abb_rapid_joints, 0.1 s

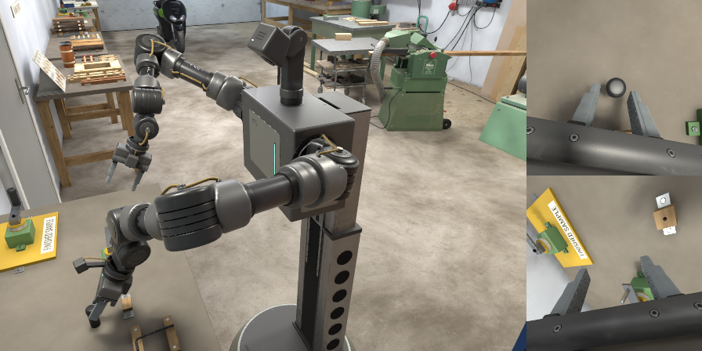R joints 122 36 -124 130 -62 -18 99, 526 -250 174, 50 1 -87, -85 18 -49, 70. L joints 101 20 -122 97 -46 -22 -28, 644 140 58, 52 -11 -85, -21 -98 0, 38. Torso joints 763. Base. Camera 524 908 807, -34 -80 -50, -92 40 0
T_ROB_R: MoveAbsJ [122.2,35.8,-123.6,129.7,-62.2,-18.5,98.8], vmax, fine, tool0;
T_ROB_R: g_MoveTo 69.8;
T_ROB_L: MoveAbsJ [100.6,20.1,-122.3,97.2,-45.8,-22.4,-28.3], vmax, fine, tool0;
T_ROB_L: g_MoveTo 38.2;
Set_torso [763.3];
Set_base [0.0,0.0,0.0];

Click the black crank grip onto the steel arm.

T_ROB_L: MoveAbsJ [97.6,19.4,-122.9,94.4,-43.1,-23.9,-30.6], vmax, fine, tool0;
